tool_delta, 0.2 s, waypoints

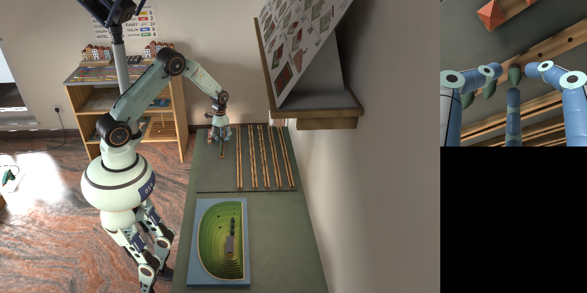R -49 1017 1539, 0 100 1, 88 0 47, 31, tips 0 -23 146, 21 12 147, -20 12 147. Base. Camera 1909, -3 57 82, 100 6 0

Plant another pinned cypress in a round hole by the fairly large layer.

R500500513500500500501t500500500i500500500m500500500
